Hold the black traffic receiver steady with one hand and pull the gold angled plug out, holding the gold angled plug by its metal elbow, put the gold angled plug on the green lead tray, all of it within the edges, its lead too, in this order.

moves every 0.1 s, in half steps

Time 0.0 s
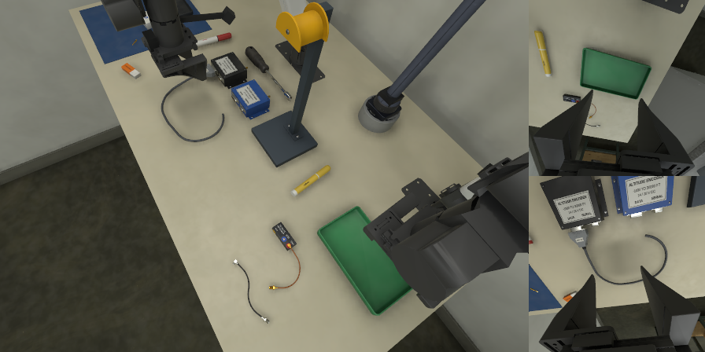C563 R466618381501600499551499414075 L569606273500600501551501414075

L500500500500500500470
L481510507504482502500
L454528516511454506500
L427544525518428507500
L404560533525406506500
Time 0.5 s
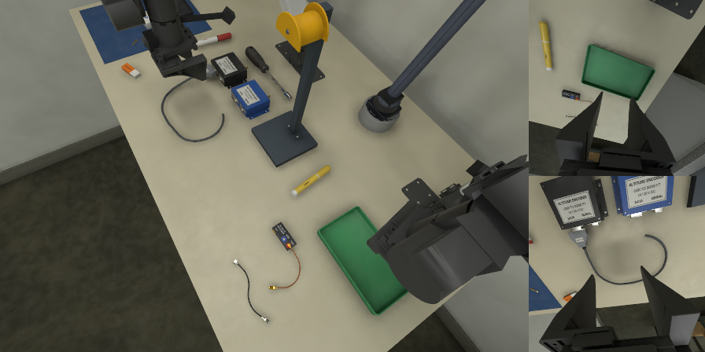C563 R466618381501600499551499414075 L565608274498600503561504421045

L393572539530394505500
L387574541532386502500
L385570538535384502500
L380564537535382502500
L376560530537384501500
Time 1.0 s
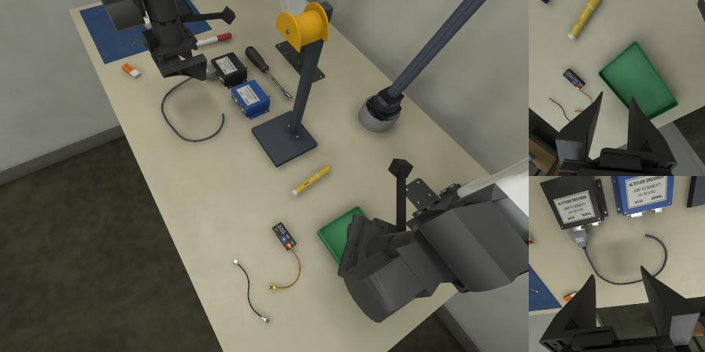C563 R466618381501600499551499414075 L550618280492598516593513466045

L371558524540384498500
L369558517541386497500
L370560508543390493500
L378560506543396493500
L391560505541406488500
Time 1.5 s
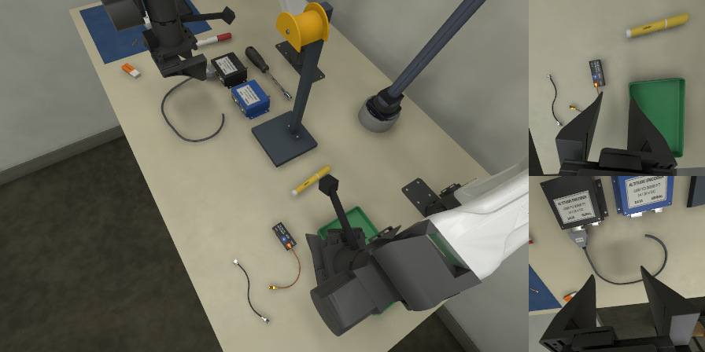C563 R466618381501600499551499414075 L532627281483595527597511522045

L408556505537420490500
L428550508531434489500
L446542510527450491500
L462534512520462492500
L474526511516474493500
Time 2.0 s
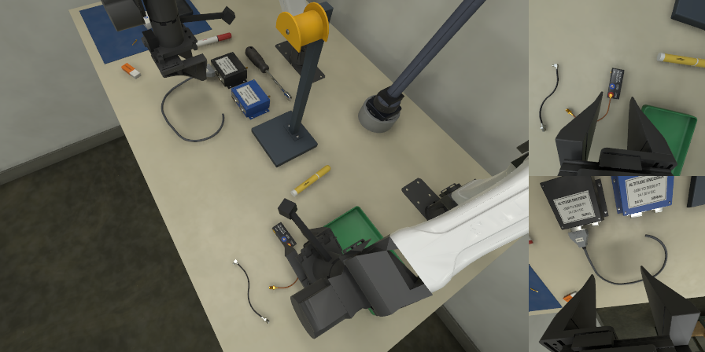C563 R466618381501600499551499414075 L522634281478591534585502552045

L484522510
hold
hold
hold
hold
L501518513
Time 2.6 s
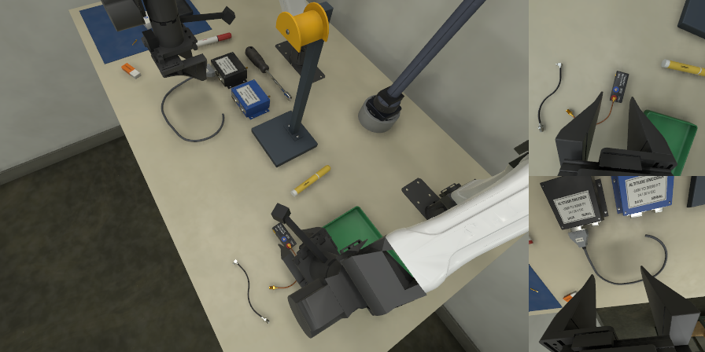C563 R466618381501600499551499414075 L521634281476591534583501556045

L501530513506506500500
L500546514506512503500
L502562517506514503500
L505570520507514502500
L508566520
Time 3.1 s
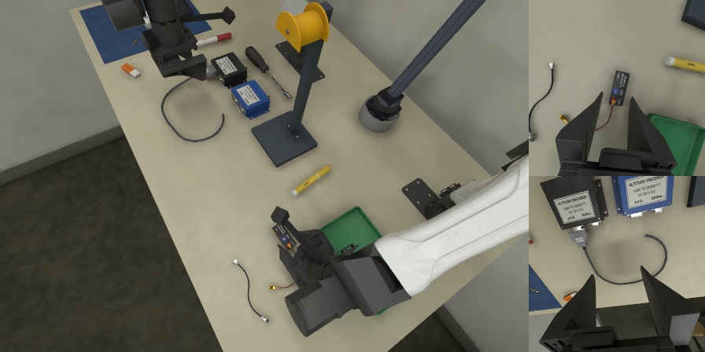C563 R466618381501600499551499414075 L521640281477590536584500554045

L507554519506510500500
L504538516
L501526513504506502500
hold
L503516511
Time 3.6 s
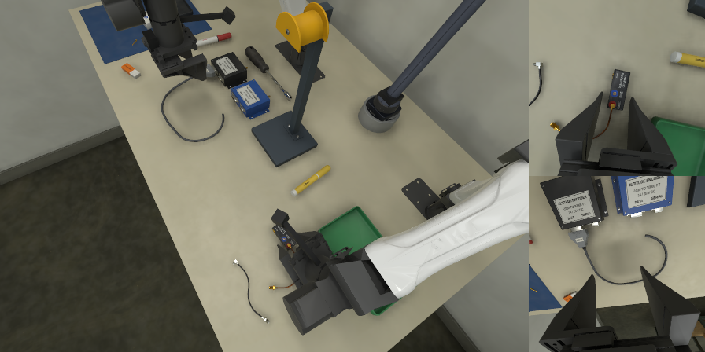C563 R466618381501600499551499414075 L521644282477590537585500552045

hold
hold
R494500473486484508469 L507516513504504499460
R490502446471466516500 L507516513504502499460
R496502424458450523500 L507516513504502499460
R508500410448438527500 L507508513504502496500
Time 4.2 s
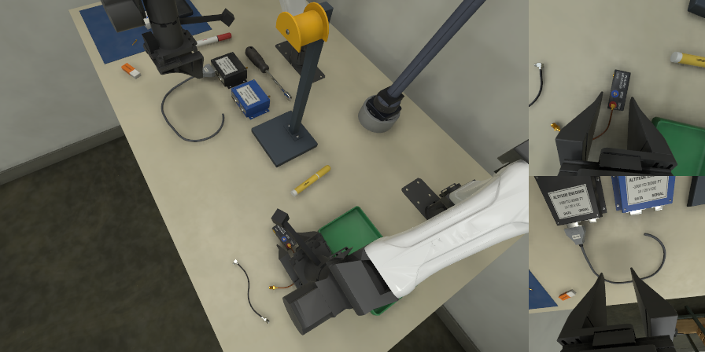C563 R466619379500600495556496417044 L521644282477590537585501552043

R518492400443430530500 L515474516506502492460
R522486396441428531500 L522430523507500485475
R519490396440426533500 L508386537507504485500
R519496396443426533500 L479350550502508490500
R522502396444424534500 L437342574499518496500
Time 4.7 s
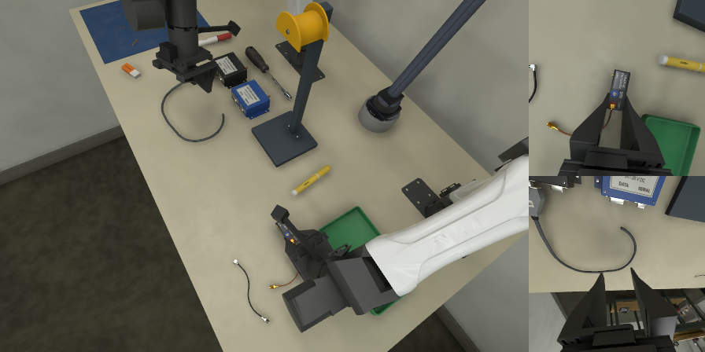C563 R471620366494595469581486443044 L522638285483590540586494551025

R524504394444424534500 L409364598497528500500
R525504393445424536500 L392412625499536496500
R526504395445424536500 L383468644500542492500
R529508400447426534500 L379538651500544492500
R533514407450430531500 L379586649499544493500
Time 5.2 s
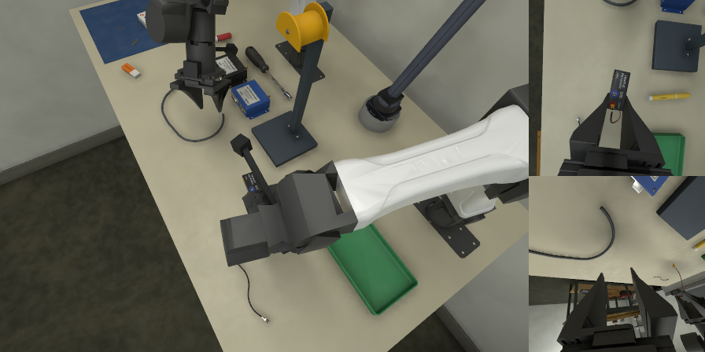C563 R477624352499584446597488479044 L500619303483590541595503532025

R534514420455438529500 L390614628497538500500
R533512430461446526500 L406628601497530503500
R527508444467456520500 L440638568497522500500
R519502454473466518500 L476638539496514493500
R514496465477474514500 L495620518496508490500
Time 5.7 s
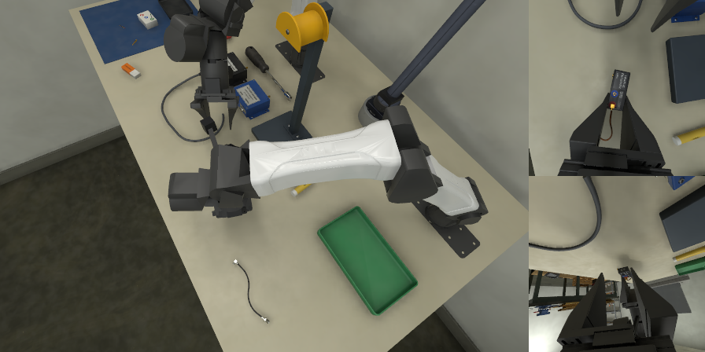C563 R482629343508575435600496507044 L486638321492590543599501515025

R509494475 L503594503495504491500
L504568496494504494500
R506492486490490507500 L506552494494502494500
L510552493
L510552493
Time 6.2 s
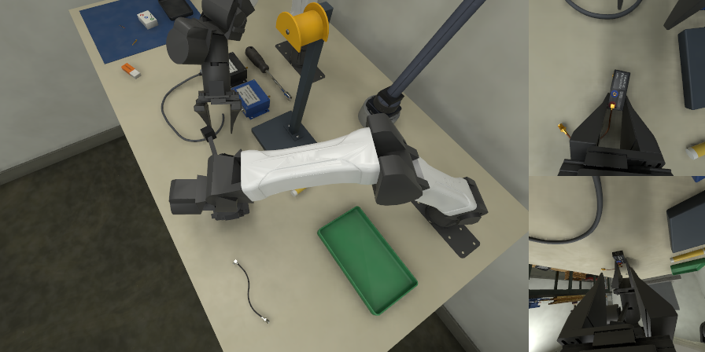C563 R483630341509572431599500513044 L486644322494590543599500513025

hold
hold
hold
hold
R502506479493498501500 L508510503504502496511
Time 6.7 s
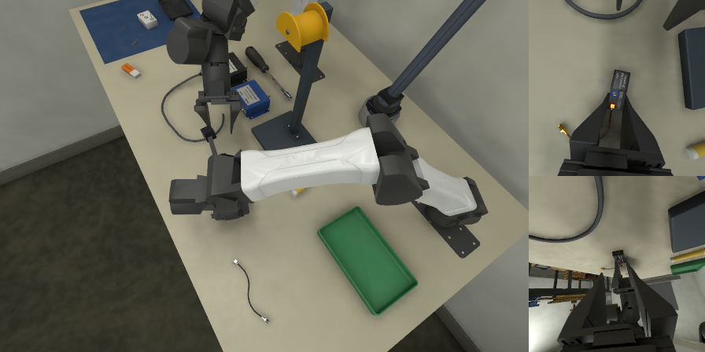C563 R483630341509572431599500513044 L486644322494590543599500513025

R498520463493500501500 L507474510516504499500
R501534438492498500500 L505460509525504501500
R508552418493494496500 L498452504537504504500
R515568411495492491500 L492448494542502507500
R516564413496490493500 L482454481542500509500
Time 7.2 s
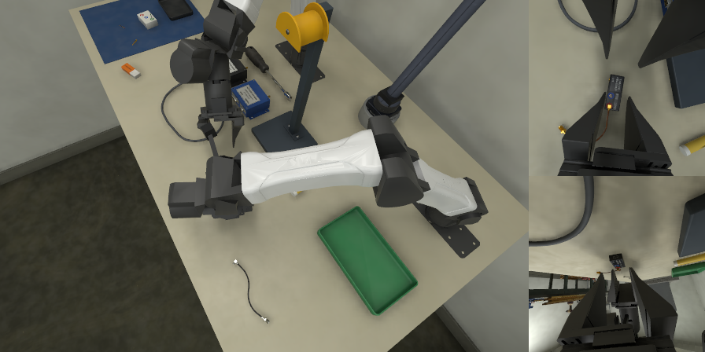C563 R485637333512571431599498516044 L486638323493585553599500512036

R509544420493492496500 L486484480535500505500
R503522431490494498500 L496518484528500501500
R498508446 L503534494
hold
R498498472493498498500
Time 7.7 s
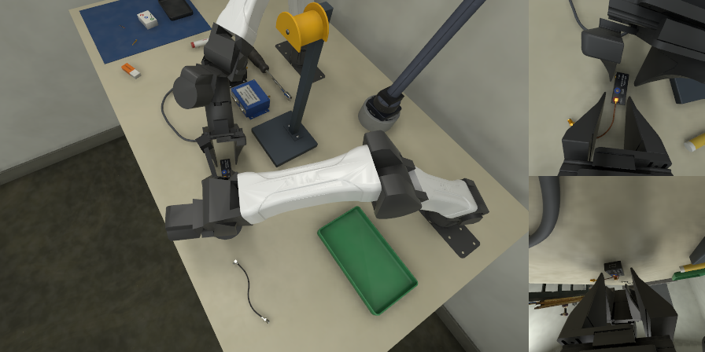C563 R486642326515570430598498519044 L485637320491578562599501513036

hold
L503524503
hold
L504522502506500497482
R496502479497500500500 L500512506506500500500
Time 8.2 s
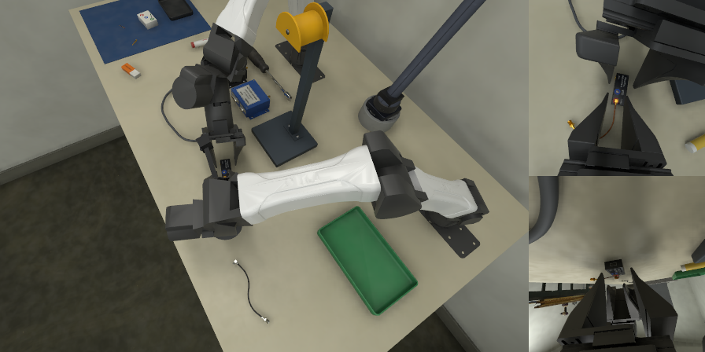C563 R485641326515570430598498519044 L484637320490577563599502513018

R492506474499502501500 L497504511504498504500
R492510472 L498506513
R494510470 L501512513504498502500
R494510473 L501512510501498501500
L500506508501498501500
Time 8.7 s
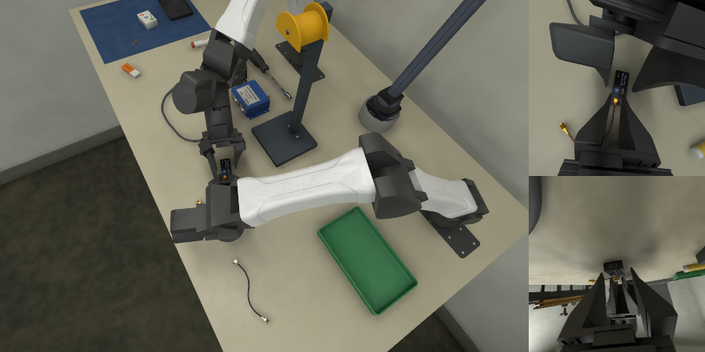C563 R486643324516570430598497519044 L485641321491576564599500513018

L500508503
hold
L501508501
hold
hold
R496498504501500501500
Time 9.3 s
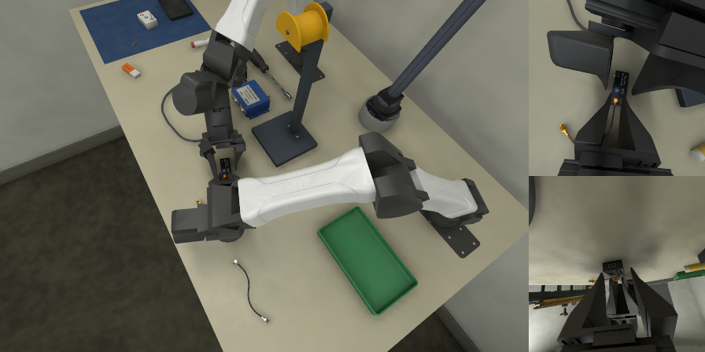C563 R485643323515570430598498519044 L485641322490575565599501514018

R498496521503500500500
R499496525
hold
hold
hold
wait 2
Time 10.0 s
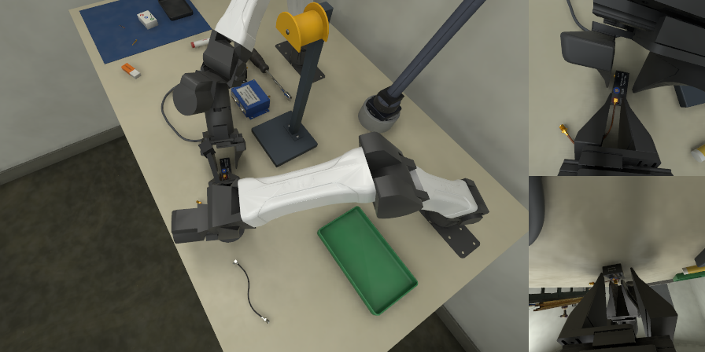C563 R485644325515571431598497519044 L485641322490575565599501514018

R503490511500498500460
R503490511500498500460
R503490511500498500467
hold
hold
hold
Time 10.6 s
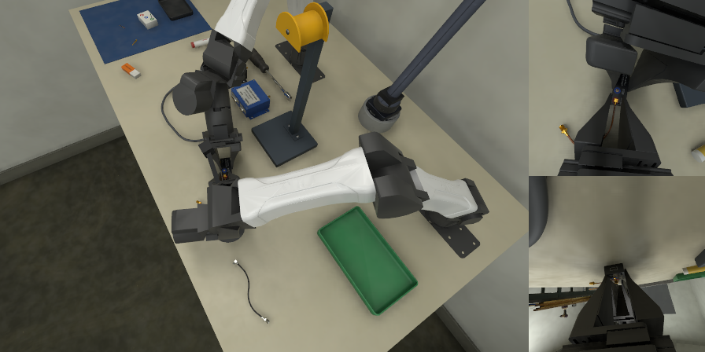C563 R485644325515571431598497519025 L485641322490575566599501514018

R513526531514502495500 L501508499493500498482
R521560554529504489500
R528586576541506485500
R539606596551508481500
R540610600553508480500
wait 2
R551626631566510476500 L485438495507498516500
R560642658580512471500 L470370492521496530500
R568652676588512468500 L461314491531496545500
R574656684590512467500 L459274492540498553500
R564642663580512471500 L458284485536496552500
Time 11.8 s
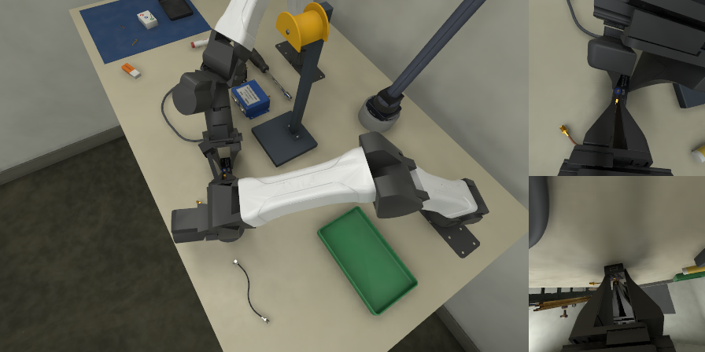C563 R485645326515572433598496518025 L484639321489574566599502515005

R555626638569510473500 L459302478530494546500
R552622633566510476500 L458308476527494546500
L461330476
R552622633
R552622633
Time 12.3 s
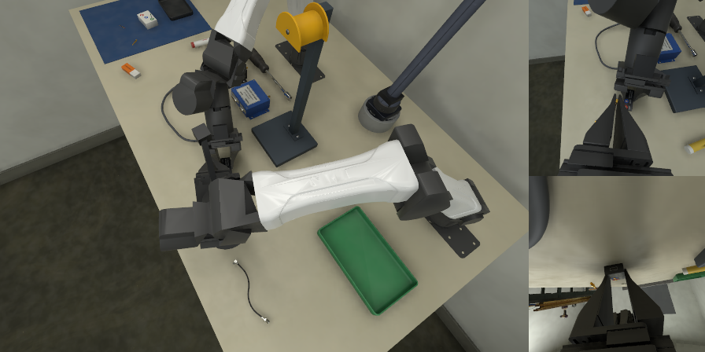C563 R485645326515572432598496518025 L479616318473563573596519518005

hold
hold
hold
hold
hold
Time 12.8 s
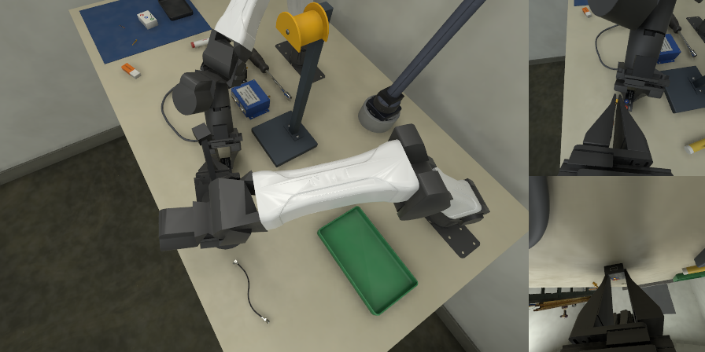C563 R485645326515572432598496518025 L479617318473563573596519518005

hold
hold
hold
hold
hold
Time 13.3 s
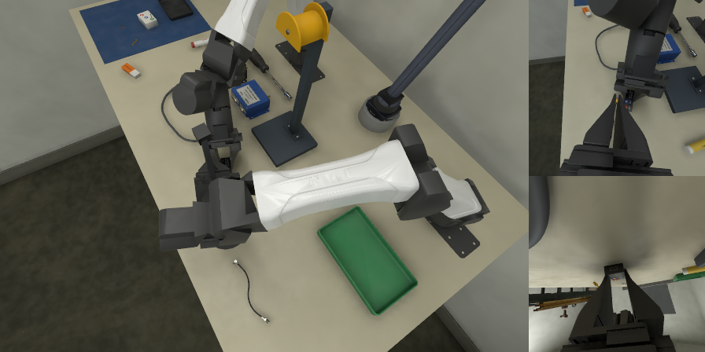C563 R485645326515572432598496518025 L479616318473563573596519518005

L500490503
hold
hold
hold
hold
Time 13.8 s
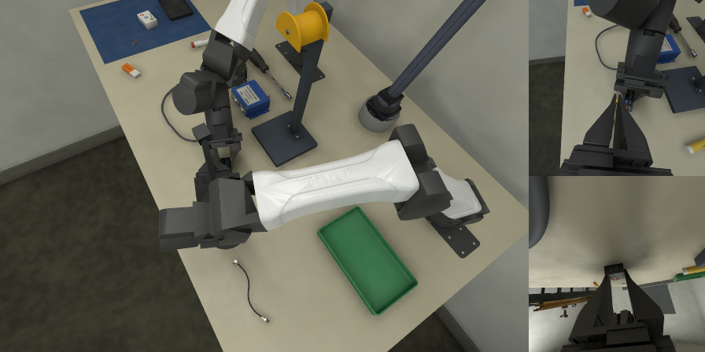C563 R485645326515572432598496518025 L479616318473563573596519518005

R537592594549508481500 L527492482493498493500
R523564559531504487500 L558494459483494485500
R515540536520502492500 L594484430478490477500
R507520519510502496500 L627468404472482474500
R504512510506500497500 L646450386472478477500
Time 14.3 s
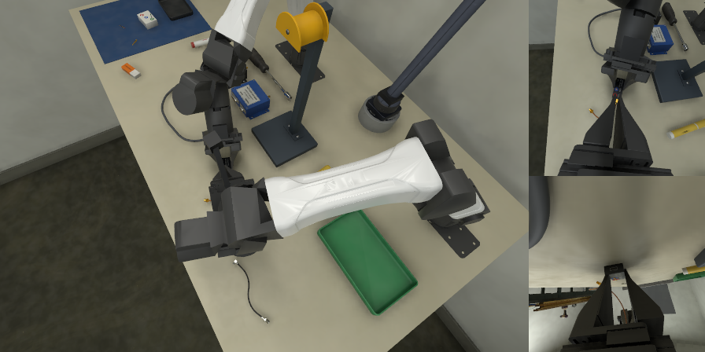C563 R485644325515571432598497518025 L489617311478569569597510522005

R503508509504500499500 L657442383474474481500
R503508509 L667448391476472481500
R503508509 L672462399478472480500
L675474405479470478500
L676482409479468478500
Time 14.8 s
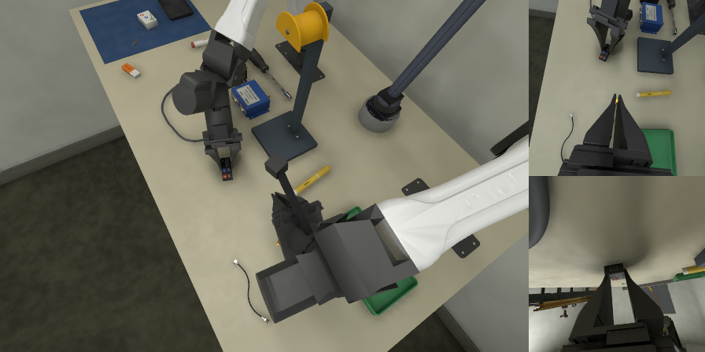C563 R485644325516571431598497519025 L514609293474578557592504538005

L677486414479466478500
L681492421478466480500
L678498429476464481500
L673508435475464482500
L654524433472460488500
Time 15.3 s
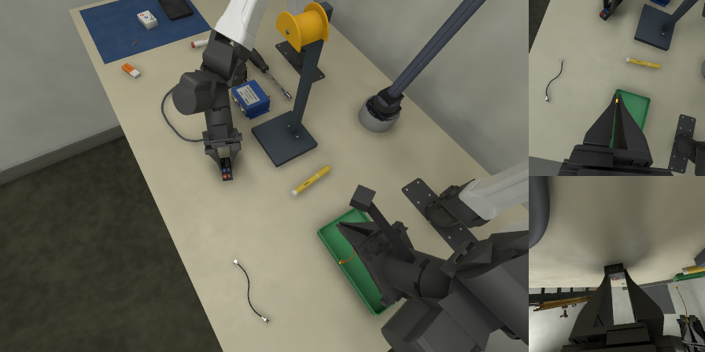C563 R485644325516571431598497519025 L542607279469586541581501558005

L628542431472460494500
L592564437475460497500
L552586447477464499500
L508608468484474498500
L475622488490482498500
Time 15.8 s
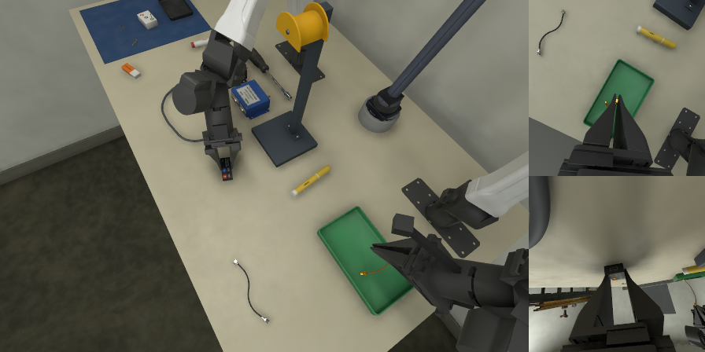C563 R485644325515571431598497519025 L556618272466590528568503573005

L461630517496492498500
L458630543499498499500
L469624554500502497500
L485610551502502496500
L494586534502500496500
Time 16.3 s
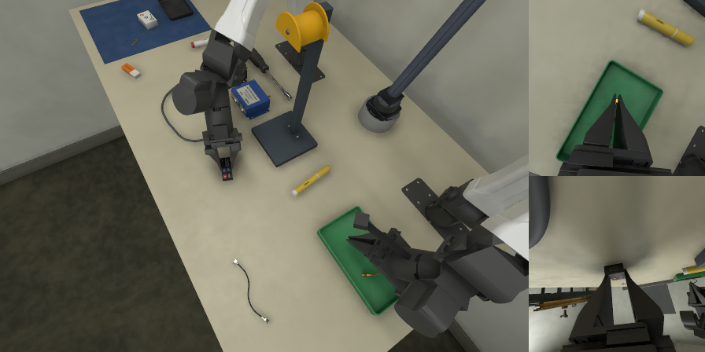C563 R485644325515571431598497519025 L553637281470590531570499572005

L497564517500498497500
L497544506
hold
hold
L500514500499498499500
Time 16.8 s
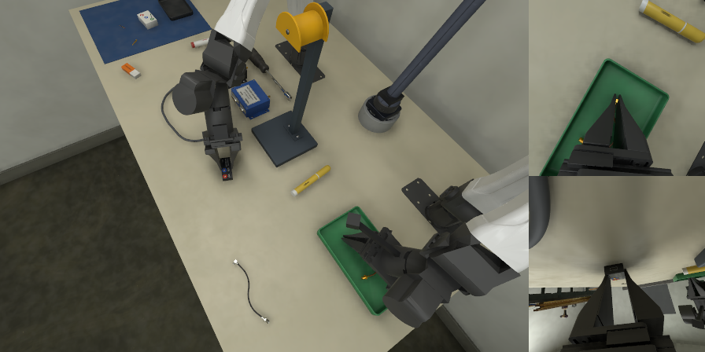C563 R485644325515571431598497519025 L553642283470590531569498572005

hold
hold
hold
hold
hold
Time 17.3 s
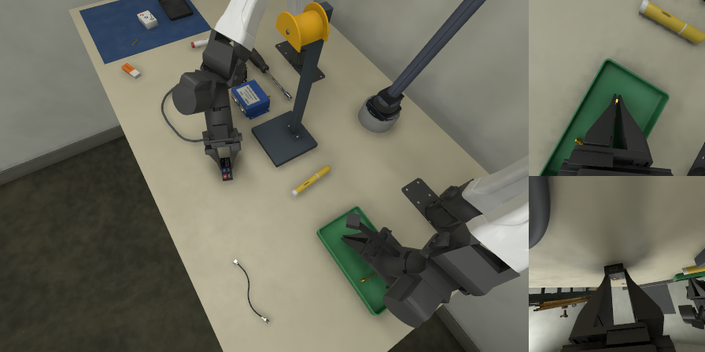C563 R485644325515571431598497519025 L553642283470590531569499572005

hold
hold
hold
hold
hold
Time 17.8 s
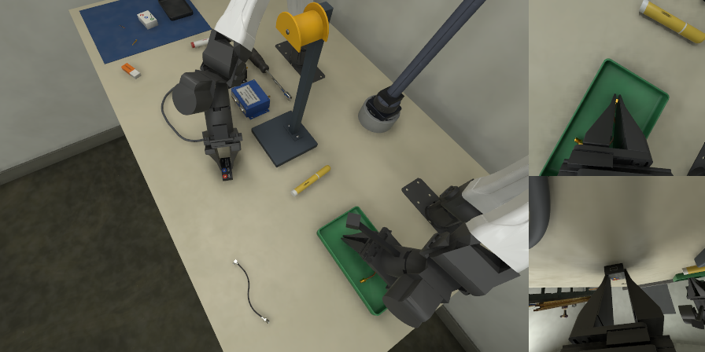C563 R485644325515571431598497519025 L553642283470590531569499572005

hold
hold
hold
hold
hold
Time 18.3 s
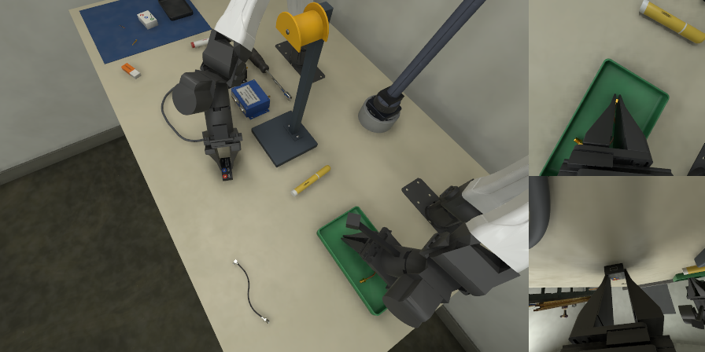C563 R485644325515571431598497519025 L553642283469590531569499572005

R500494506503500500526 L506496503500500497540
R500480506501500499500 L508480506502500496500
R503470511501498499500 L508464509504498493500
R504456518503496497500 L504448513506496492500
R504430530501494499500 L476424515502502493500
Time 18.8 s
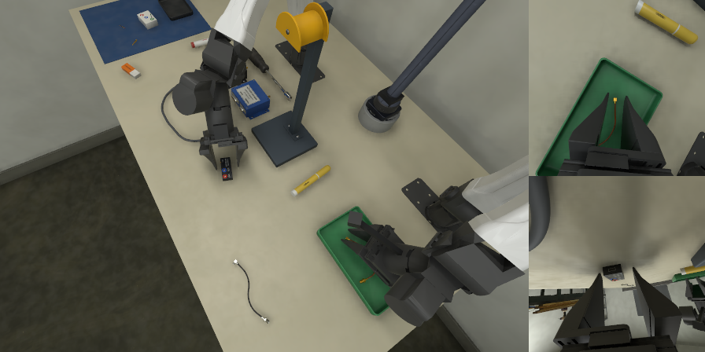C563 R486643326517572433598495519051 L554640284472590533569495573037

R498402538500492500500 L440406524497510497500
R488378551494492503500 L400406549496524498500
R480370563490494504500 L368416573496538498500
R483390580491496503500 L351440598497546494500
R489424593497498500500 L343470614499550490500
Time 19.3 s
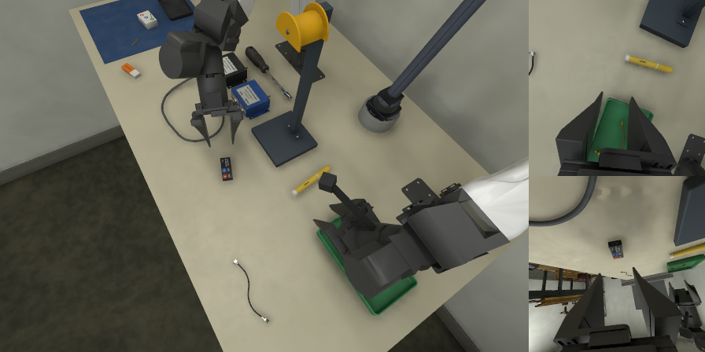C563 R482628335515571431598498519051 L535625293474590535581501558045

R497452586500500497500 L343498619499554487500
R503474569 L343516619499556490500
R512490550 L339534615496556493500
L339552609496554496500
L346568600496550498500
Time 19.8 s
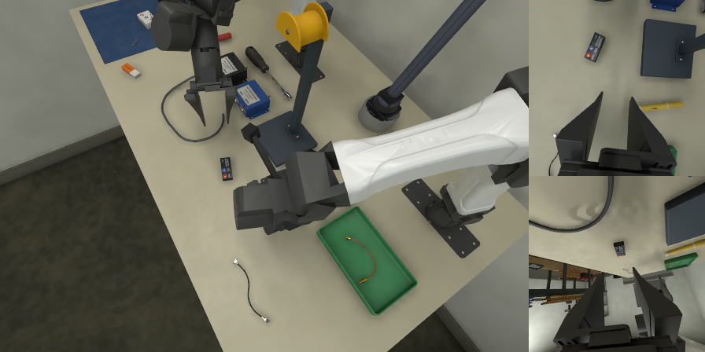C563 R480623344514571431598497518051 L504626313486591540595501531045

R515496513 L359582587496542501500
L391592568496534501500
L425596549496524498500
L463596530497516494500
L490588515497510491500
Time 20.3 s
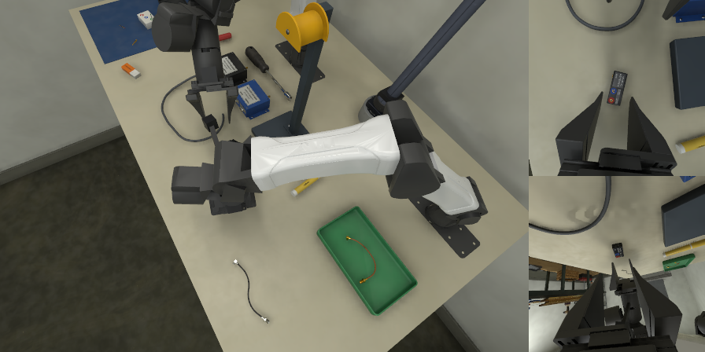C563 R481624344515571432598497519051 L486639324490591541599504515045

L503570506
hold
L501532501
L499526501497504500500
L501526501
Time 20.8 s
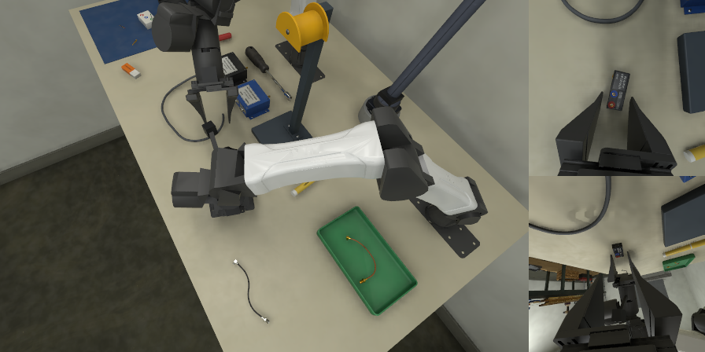C563 R481624344515571432598497519051 L486643324492591541599502514045

hold
L504526502497504497460
L504526502497504497460
L504526502497504497466
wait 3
L504520499497502497500
L503486489499496501500
L503450475500488506500
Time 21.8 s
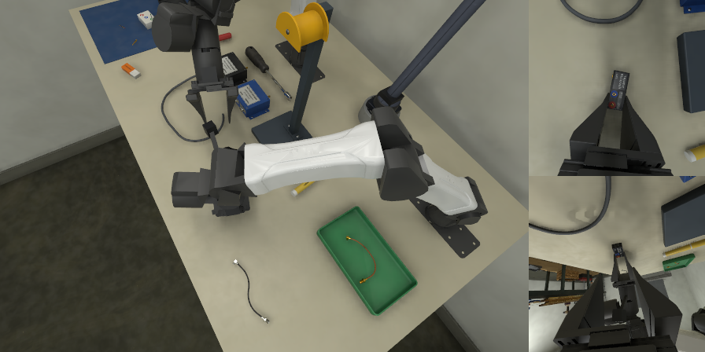C563 R481624344515571432598497519051 L486643324492591541599503513025

L520428445500480508500
L543414415498472513500
L569410379498462516500
L590418351497456517500
L606446338497454517500
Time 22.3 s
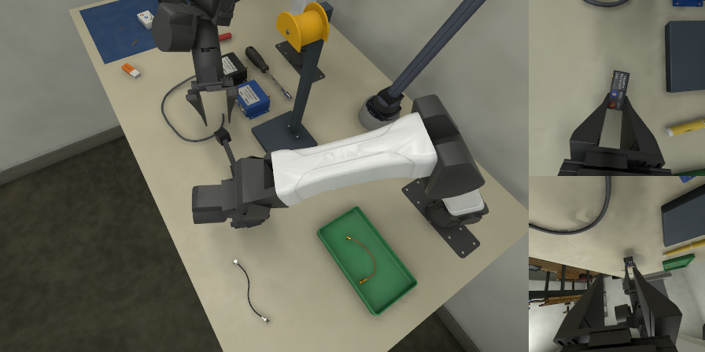C563 R481624344515571432598497519051 L495635312487591540597503525025

L614478341497458514500
L611508355497462508500
L602528372497466508500
L583540399497472506500
L567548425497480506500
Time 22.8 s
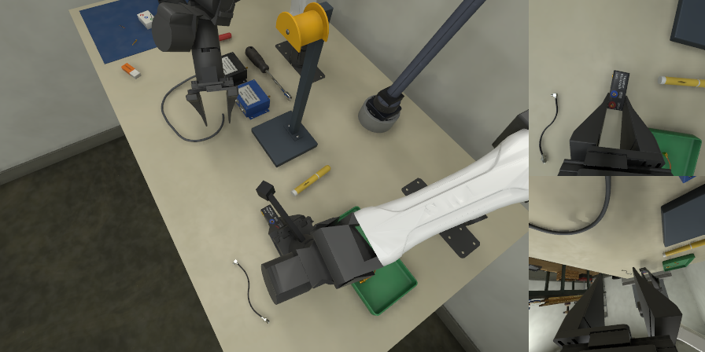C563 R481624344515571432598497519051 L516636288478591535587502549025

L549556453497488500500
L535560475499494496500
L520550486499498496500
L510538493
hold
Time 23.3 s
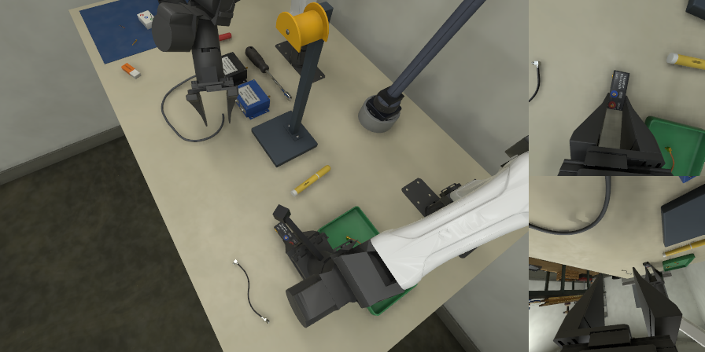C563 R481624344515571432598497519051 L522644282477591534584501554025

L509528495
hold
hold
L507504499500500497521
L508480503
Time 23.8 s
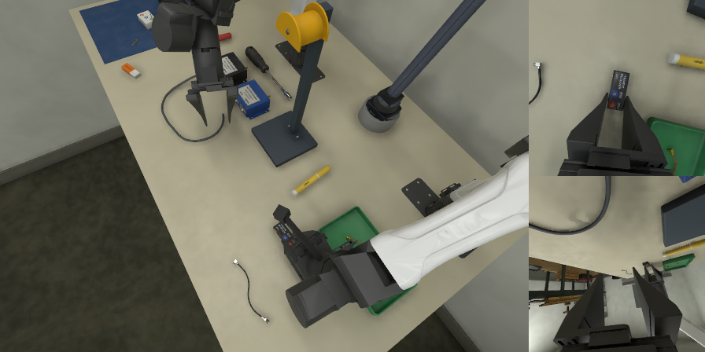C563 R481624344515571432598497519051 L522644282477591534584501554040

L515464507502500493500
L522446512504500490500
L517412509
L504376502499500501500
L489358494496498507500
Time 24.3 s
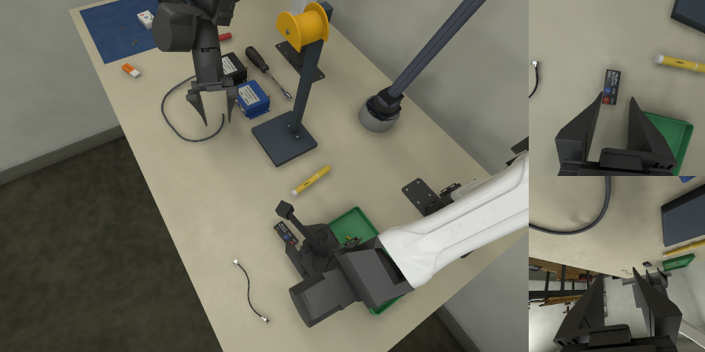C563 R481624344515571432598497519051 L524636284480591536584497554046

L485358493494498511500
L487382493496498510500
L494414497497498506500
L500446500
L504466502
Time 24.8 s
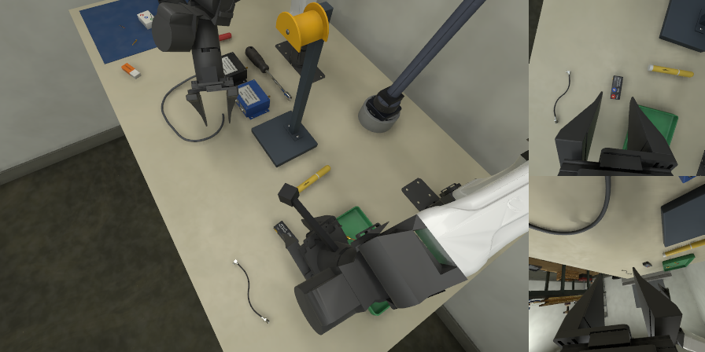C563 R481624344515571432598497519051 L521621282475591534584503554046

hold
hold
hold
hold
hold
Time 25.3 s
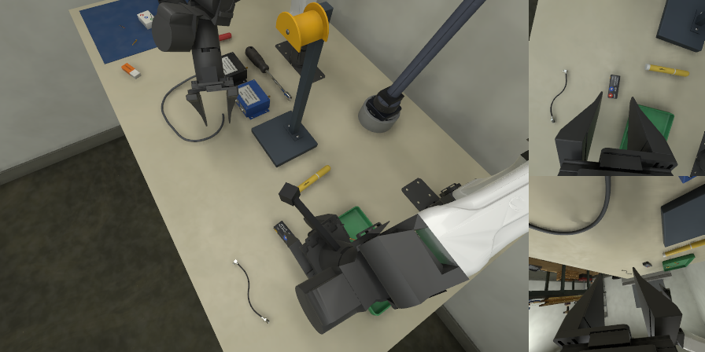C563 R481624344515571432598497519051 L522621283477591535584501554046

hold
hold
hold
hold
hold
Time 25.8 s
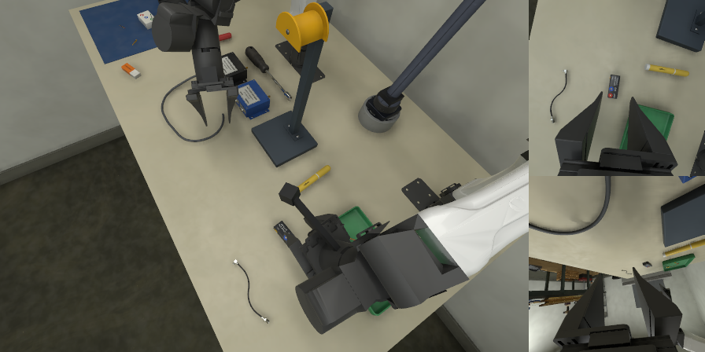C563 R481624344515571432598497519051 L522621283477591535584501554046

done
